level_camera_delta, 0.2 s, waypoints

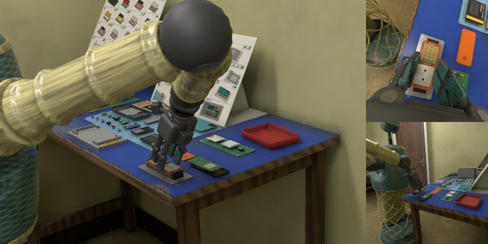R -78 593 1477, -30 87 40, 80 -1 60, 39. Base. Camera 645, -2 32 95, 100 6 0

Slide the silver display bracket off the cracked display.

R500500500500500500495
